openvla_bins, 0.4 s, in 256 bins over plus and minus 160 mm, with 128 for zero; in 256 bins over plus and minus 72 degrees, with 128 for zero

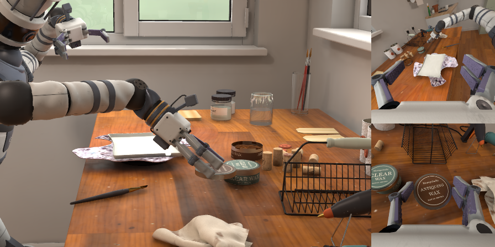R 63 86 1321, 76 65 -6, -17 10 -98, 87. L -281 -220 1760, 50 47 -73, -87 33 -38, 120. Camera 452, 1 -98 -22

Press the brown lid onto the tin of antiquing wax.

149 107 196 128 112 125 149 128 128 128 128 128 128 255
